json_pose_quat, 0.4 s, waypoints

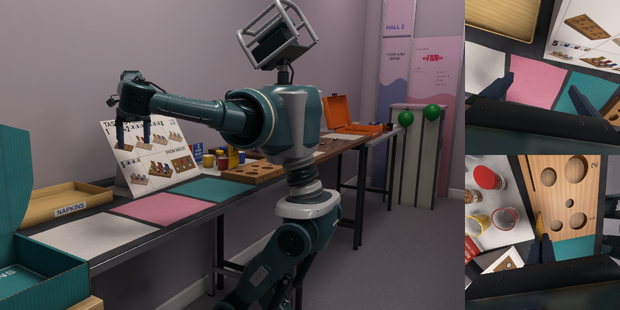R 343 -211 969, -1 0 -100, -100 7 1, 3. L 452 268 1044, 0 0 -100, 0 -100 0, 110. Base. Camera -527 1252 1263, 51 -84 -19, -86 -52 0
{"right": {"position": [0.343, -0.211, 0.969], "rotation": [0.002, 0.681, -0.733, -0.003], "gripper": 0.003}, "left": {"position": [0.452, 0.268, 1.044], "rotation": [0.000, 1.000, 0.000, 0.000], "gripper": 0.110}, "base": [0.000, 0.000, 0.000]}

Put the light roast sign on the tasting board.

{"right": {"position": [0.343, -0.211, 0.961], "rotation": [0.000, 0.678, -0.735, -0.003], "gripper": 0.004}}
